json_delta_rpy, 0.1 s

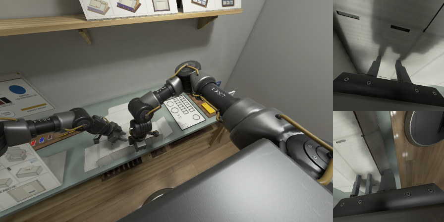R 428 7 64, 12 26 -96, -99 -1 -13, 0. L 547 61 18, 1 -43 -90, 100 1 0, 40. Base. Head -25 48. Camera 117 -33 651, 61 -28 -74, -42 -91 0

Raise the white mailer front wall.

{"right": {"position": {"x": 7.6, "y": -0.8, "z": -2.6}, "rotation": {"roll": 2.7, "pitch": 1.7, "yaw": 0.3}}}
